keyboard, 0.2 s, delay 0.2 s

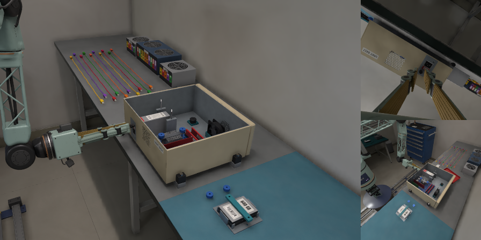R -186 621 944, 87 0 49, -45 39 81, 25. Base. Camera 1512, 2 52 85, 100 -5 0

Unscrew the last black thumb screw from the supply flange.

> d8 r1 w6 x4
